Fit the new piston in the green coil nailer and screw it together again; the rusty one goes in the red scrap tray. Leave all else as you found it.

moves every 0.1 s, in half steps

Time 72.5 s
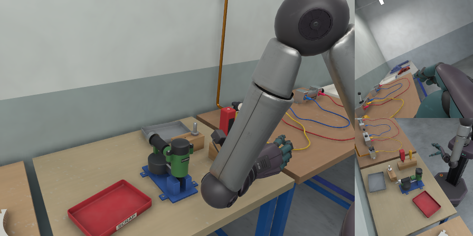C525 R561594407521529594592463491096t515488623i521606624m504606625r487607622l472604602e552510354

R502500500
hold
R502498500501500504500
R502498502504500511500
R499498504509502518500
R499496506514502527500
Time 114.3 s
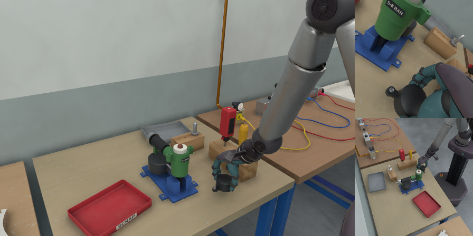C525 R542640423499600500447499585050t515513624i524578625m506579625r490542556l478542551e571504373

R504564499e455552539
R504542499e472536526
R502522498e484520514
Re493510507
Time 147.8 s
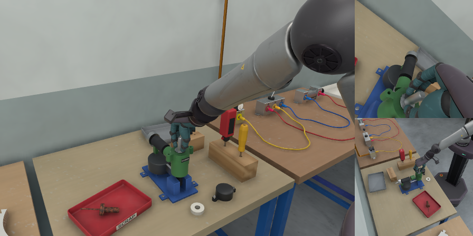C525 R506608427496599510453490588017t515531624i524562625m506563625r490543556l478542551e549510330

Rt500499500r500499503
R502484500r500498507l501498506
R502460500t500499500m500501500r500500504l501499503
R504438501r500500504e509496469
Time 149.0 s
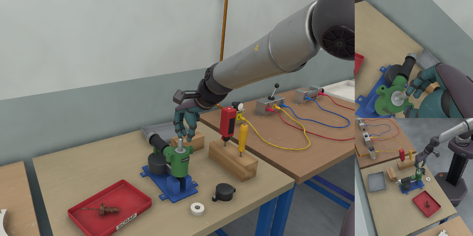C525 R509598425499600501445498584019t515530624i524563625m506564625r490540566l479539559e554506329

R504534499498500500500
R504534499
R504534501i500501500
R504528501
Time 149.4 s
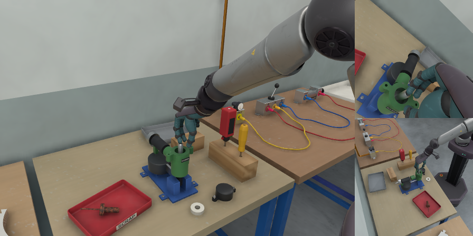C525 R509603425499600501445499584019t515530624i524564625m506564625r490540566l479539559e553507331

Ri500501501
hold
Ri500502501
R504510499
hold
R504506499t500493501i500510501m500506501
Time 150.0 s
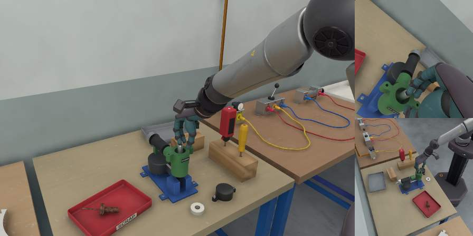C525 R509604425498600501445498584019t515530624i524563625m506564625r490540566l479539559e553507332

R505484497t500481500i501524500m500518500e506496491
R507462493t500481500i500528499m500518500
R517450472i499523499
R531454448i499503500
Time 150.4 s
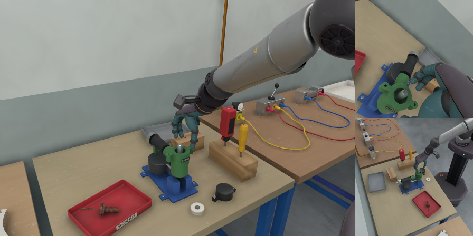C525 R510601425499600501445499584056t515513624i524587625m506581625r490540566l479539559e555505330

R545480424i500494501
R548508415
R545548422e547474475
R537578437i500498500e532478515
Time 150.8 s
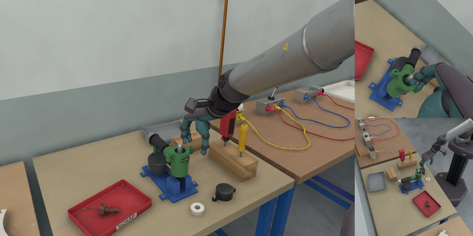C525 R517599411499600501445499584059t515510624i524584626m506583625r490540566l479539559e563501320

R524582461e514484539
R515568480e503492547
R507554493e498494550
R505546497e504492561
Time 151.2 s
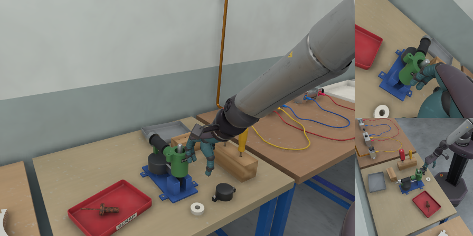C525 R519612406499600501445499584059t515510624i523583626m506583625r490540566l479539559e565499327

R509548497498502498500e517486584
R509548497500500500500e531482608
R504550499e535488623
R500550500e525500620
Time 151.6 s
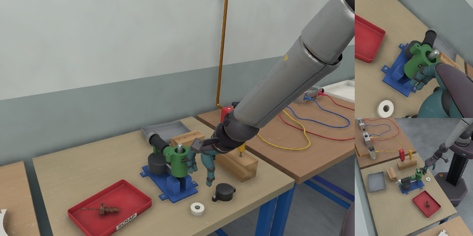C525 R520620406500600501446499584059t515510624i523583626m506583625r490540566l479539559e568497343

R498556498
R500562498
R499568496e487534595
R500572498e486542599
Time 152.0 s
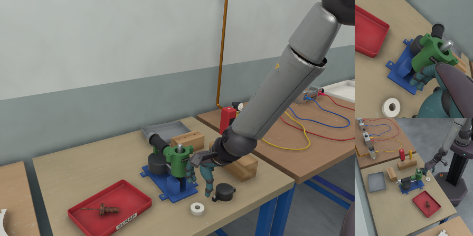C525 R520630406500600501445499584059t515510624i523583626m506583625r490540566l479539559e568500359

R500556498e491536578
Re497522546
R502510498500500502500
hold
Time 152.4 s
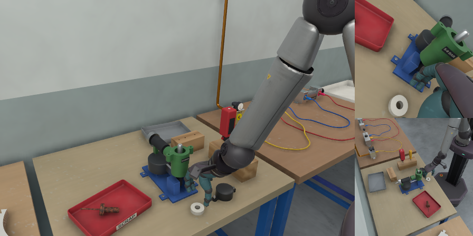C525 R520637405499600501445499584059t515510624i523583626m506583625r490540566l479539559e568504369

hold
hold
R500518500t500503500i500499500m500499500
R500538502t501508500i500497500m500497500r500500499l500500499e489530545
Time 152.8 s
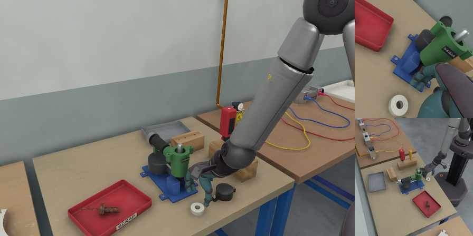C525 R520637405499600501445499584058t515510624i523583626m506583625r490540566l479539559e568504370

R500552502t500503500i500499500m500499500r499500500l500499500e489544567
R502554502t500508500i500496500m500496500r500500499l500500499e494548572
R502544500t500498500i500499500m500499500r500500501l500500501e495542558
R502534500t500498500e494532539
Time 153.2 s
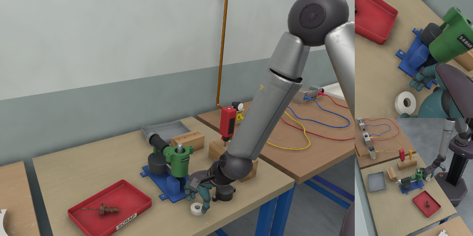C525 R520646406499600501445499584048t515517624i523580626m506580625r490540565l479539559e566511380

R502520500e495520521
Re496510510
hold
Rt500505500i500495500m500495500
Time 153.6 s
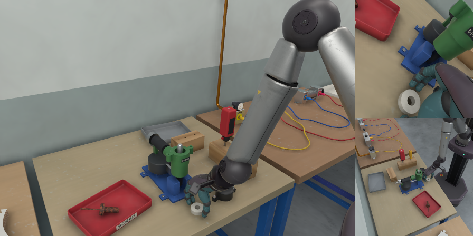C525 R520649406499600501445499584052t515514624i523580626m506580625r490540566l479539560e565514383

hold
Ri500495500m500495500
Rt500504500i500495500m500495500
Rt500504500i500495500m500495500
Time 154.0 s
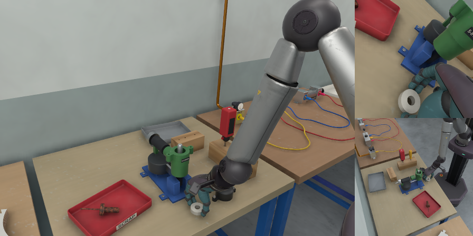C525 R520649406499600501445499584042t515518624i523575626m506575625r490540566l479539560e565514383

hold
Rt500501500i500499500m500500501
Rt500506499i500497499m500498499r500500499l500500499
Rt501511498i500494498m500496498r500500497l501500497
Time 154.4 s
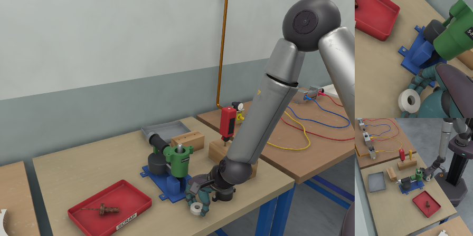C525 R520649406499600501445499584036t515520624i524571625m506571625r490540566l478539559e565514383

Rt501514497i499493498m500494497
Rm500495499r500500497
Rt501514497i499493499m500494499r500500497l501500497
Rt501513498r500500497
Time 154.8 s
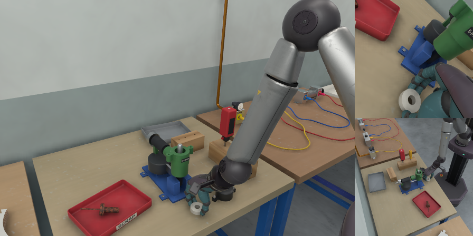C525 R520649406499600501445499584034t515522624i524571625m506571625r490540562l479539556e565514383

Ri499492499r500500497
Rr500500497l500500498
hold
Rt501510498i499494499m500495499r500501497l500501498
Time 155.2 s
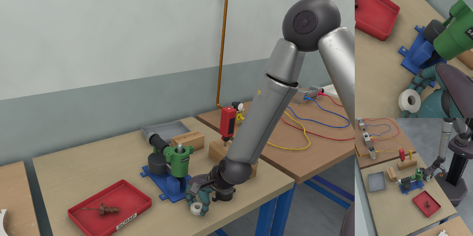C525 R520649406499600501445499584034t515521624i524570625m506571625r490540559l479539553e565514383

R502478498t501508499i499495499m500497499
R502442498t501507499i500496499l500501499
R502402500500498500500t501506499m500498499r499501499l500501499
R502374500500496500500t501506499i500497499r499502500
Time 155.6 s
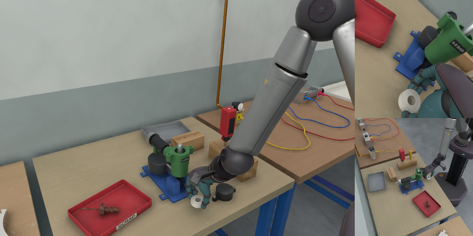C525 R520642406499600501445499584035t515521624i524571625m506571625r490541557l479541552e569508378

R502368500l500501500
R500378498500496500500t501507499
R500392498i499496500
R498402500500496500500t501508498i499495499m500497499r500500499
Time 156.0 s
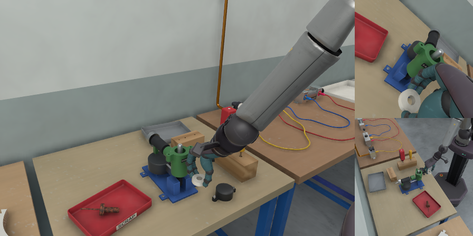C525 R520620406500600501443499582035t515521624i524571625m506571625r490543557l478542552e578496360

R495402505500496502500t501509498i499494499m500496499e568466458
R494402511l500500499e580472485
R488406524498496500500r500501499
R475418544498494500500t501510499i499494499
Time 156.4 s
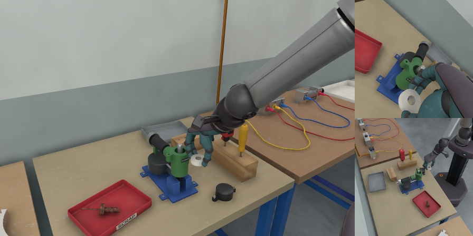C525 R518606408499600501442498582035t515521624i524571625m506571625r490543557l478542551e589491354

R457438568
R443466592500494500500
R440492598
R450514583500496500500t501508499i499495499m500497500
